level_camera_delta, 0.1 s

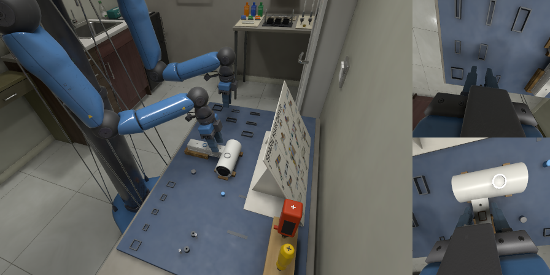R -6 646 658, 26 96 -9, -35 1 -94, 46. L 51 612 899, 0 100 0, -36 0 -93, 22. Base. Camera 1566, -5 68 74, 100 8 0

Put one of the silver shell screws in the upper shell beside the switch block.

R492467474500501502500 L500501500 B500500500
